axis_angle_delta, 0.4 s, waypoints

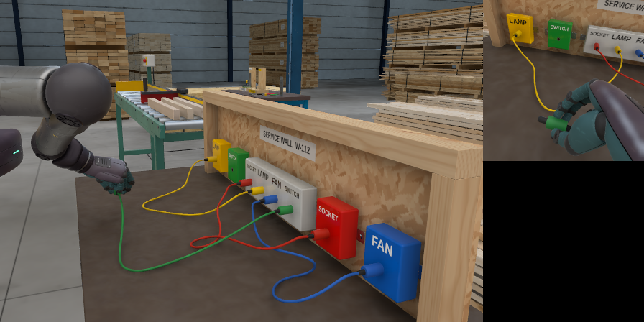R 324 275 73, 1 53 -85, 98 18 12, 13, tips 15 30 124, 24 58 125, 7 59 126, -10 40 59, -21 39 54. Base. Camera 602 -849 412, 5 97 -23, 100 -5 0

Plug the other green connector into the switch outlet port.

position: 4.8 3.4 3.4; rotation: 0.00 0.10 -1.00 19.4; gripper: 0.0; thumb: 0.1 1.8 -0.6; index: -0.2 -0.9 -0.3; middle: -0.1 -1.0 -0.4; ring: 0.0 0.2 -0.3; little: 0.0 0.1 -0.2
base: 0.0 0.0 0.0
